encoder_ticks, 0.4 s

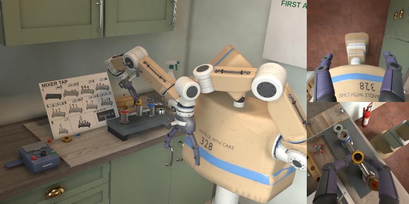R joints -22 131 -85 70 -33 79 6, -62 -684 191, -43 33 -84, 61 79 0, 22, tips 0 -20 145, 0 19 146. L joints 155 -15 -112 83 -49 66 -70, 284 -32 273, 0 0 -100, 0 -100 0, 126, tips 0 75 146, 0 -74 147. Torso joints 518. Base. Camera 1099 684 864, -64 -68 -35, -74 67 6
1793,3539,1082,2847,1678,2944,2121,22,0,-20,145,0,19,146,3814,1879,770,2992,1486,2794,1257,126,0,75,146,0,-74,147,518,0,0,2048

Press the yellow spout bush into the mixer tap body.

1806,3484,1066,2777,1654,3008,2172,7,0,1,136,0,-12,131,3815,1878,770,2990,1486,2795,1257,126,0,75,146,0,-74,147,517,0,0,2048
